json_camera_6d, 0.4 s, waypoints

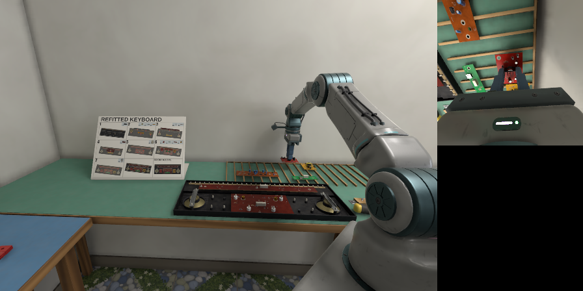R 356 51 1063, 0 95 31, 9 -31 95, 25. Base. Camera 445, 1 -95 -30
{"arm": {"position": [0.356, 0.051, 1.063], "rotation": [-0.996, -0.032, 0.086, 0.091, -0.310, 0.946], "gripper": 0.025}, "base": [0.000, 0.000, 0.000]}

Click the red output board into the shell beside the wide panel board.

{"arm": {"position": [0.280, 0.041, 0.987], "rotation": [-0.914, -0.128, 0.385, 0.406, -0.280, 0.870], "gripper": 0.000}, "base": [0.000, 0.000, 0.000]}
